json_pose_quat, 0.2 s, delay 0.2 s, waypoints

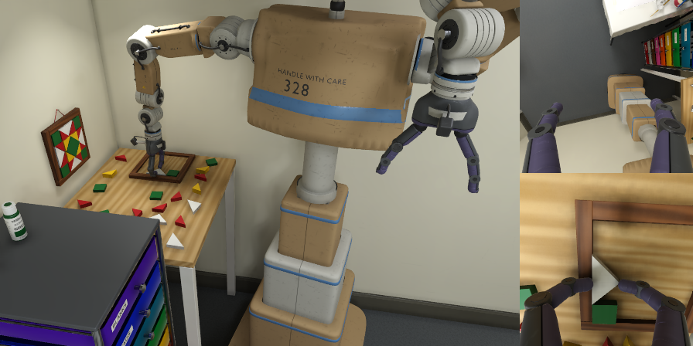R -39 -622 19, 0 0 -100, -98 -22 0, 33, tips 0 -26 130, 0 24 131. L 409 257 480, 0 0 -100, 0 -100 0, 126, tips 0 75 146, 0 -74 147. Base. Camera 1058 190 840, -80 -29 -53, -36 93 3
{"right": {"position": [-0.039, -0.622, 0.019], "rotation": [0.001, 0.781, -0.625, 0.000], "gripper": 0.033, "thumb": [0.000, -0.026, 0.130], "index": [0.000, 0.024, 0.131]}, "left": {"position": [0.409, 0.257, 0.480], "rotation": [0.000, -1.000, 0.000, 0.001], "gripper": 0.126, "thumb": [0.000, 0.075, 0.146], "index": [0.000, -0.074, 0.147]}, "base": [0.000, 0.000, 0.000]}

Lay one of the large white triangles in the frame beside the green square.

{"right": {"rotation": [0.001, 0.776, -0.631, -0.003], "gripper": 0.040, "thumb": [0.000, -0.031, 0.130], "index": [0.000, 0.029, 0.131]}, "left": {"position": [0.410, 0.258, 0.480], "rotation": [-0.001, -1.000, 0.000, 0.002]}, "base": [0.000, 0.000, 0.001]}
